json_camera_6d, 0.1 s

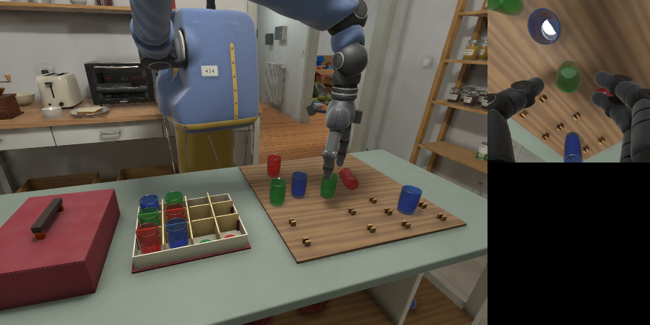R 240 4 699, -1 91 42, 47 -36 80, 68, tips 0 -46 177, 15 44 178, -15 44 178. Base. Camera 404, 1 -91 -42
{"arm": {"position": [0.240, 0.004, 0.699], "rotation": [-0.883, -0.204, 0.424, 0.470, -0.363, 0.805], "gripper": 0.068, "thumb": [0.000, -0.046, 0.177], "index": [0.015, 0.044, 0.178], "middle": [-0.015, 0.044, 0.178]}, "base": [0.000, 0.000, 0.000]}

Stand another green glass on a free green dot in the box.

{"arm": {"position": [0.240, 0.009, 0.701], "rotation": [-0.883, -0.198, 0.426, 0.470, -0.361, 0.805], "gripper": 0.066, "thumb": [0.000, -0.043, 0.177], "index": [0.015, 0.041, 0.178], "middle": [-0.015, 0.041, 0.178]}, "base": [0.000, 0.000, 0.000]}
